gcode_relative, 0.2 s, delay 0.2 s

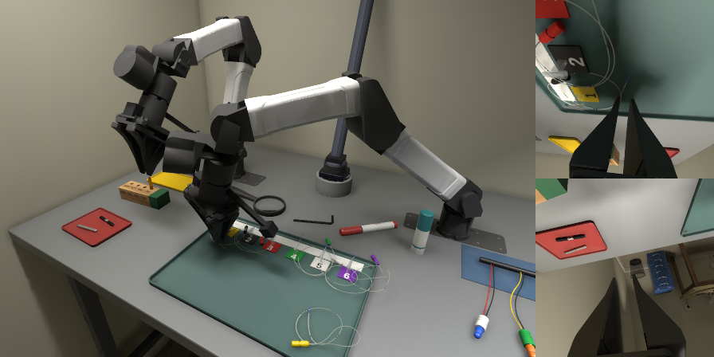R 360 -308 139, 62 -1 -78, 3 100 1, 19. L 362 -122 27, -10 -38 -92, 97 -22 -1, 13. Camera 751 217 422, -77 -44 -46, -49 87 -1

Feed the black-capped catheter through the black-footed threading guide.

T1 G91 G1 X0.0 Y-0.1 Z0.0 A0.0 B0.0 C0.0 S18.8
T2 G91 G1 X0.1 Y0.0 Z0.0 A-0.3 B0.2 C-0.3 S12.7
